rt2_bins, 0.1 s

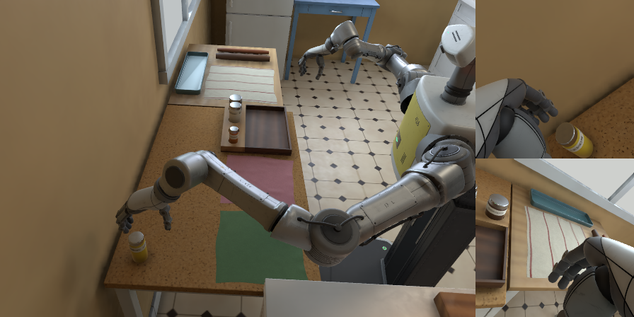R 447 -460 192, -1 0 -100, 92 -39 0, 54, tips 13 16 134, 25 85 135, 6 86 135, -11 86 132. L 821 453 153, 0 0 -100, -99 -17 0, 85, tips 10 0 134, 25 -101 136, 6 -101 135, -11 -103 131. Base. Camera 509 970 871, 13 -75 -65, -98 -20 5

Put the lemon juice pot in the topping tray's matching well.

0 128 128 128 128 128 128 123 128 128 128 128 128 128 128 128 128 128 128 128 131 129 128 128 128 128 47 128 128 128 128 128 128 128 128 128 128 128 128 128 128 128
